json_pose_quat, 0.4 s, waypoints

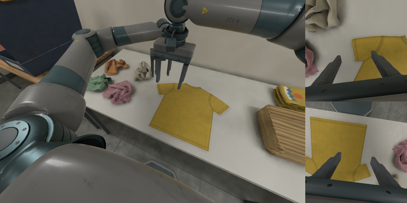R 470 117 255, 0 0 -100, 0 100 0, 89. L 661 228 128, 0 0 -100, 53 -85 0, 91. Base. Head 25 52. Camera 124 33 571, 55 26 -79, 42 -91 0
{"right": {"position": [0.470, 0.117, 0.255], "rotation": [0.000, 0.001, 1.000, -0.002], "gripper": 0.089}, "left": {"position": [0.661, 0.228, 0.128], "rotation": [0.001, 0.961, 0.278, -0.002], "gripper": 0.091}, "base": [0.000, 0.000, 0.000], "head": [0.437, 0.913]}

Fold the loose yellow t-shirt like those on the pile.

{"right": {"position": [0.401, 0.139, 0.196], "rotation": [-0.002, 0.001, 1.000, 0.001], "gripper": 0.068}, "left": {"position": [0.661, 0.227, 0.100], "rotation": [0.000, 0.961, 0.278, 0.001], "gripper": 0.072}, "base": [0.000, 0.000, 0.001]}
